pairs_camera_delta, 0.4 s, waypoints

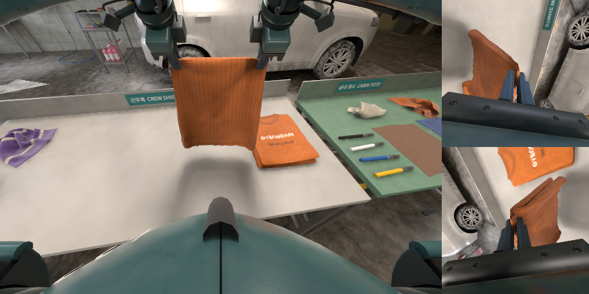R 107 -227 410, 0 16 99, 0 99 -16, 7. L -120 -229 414, 0 17 98, 0 -98 17, 7. Base. Head 0 48. Camera 1392, 0 -67 -74

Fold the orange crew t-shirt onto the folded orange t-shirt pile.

R: position x=+0 y=+0 z=+0 rotation rx=+0.0 ry=+0.0 rz=-0.1 grip=-3 | L: position x=+0 y=+0 z=+0 rotation rx=+0.0 ry=+0.0 rz=-0.1 grip=-3 | base forward=+15 left=-66 turn_left=+1.4 | head pan=-0.1 tilt=+0.0
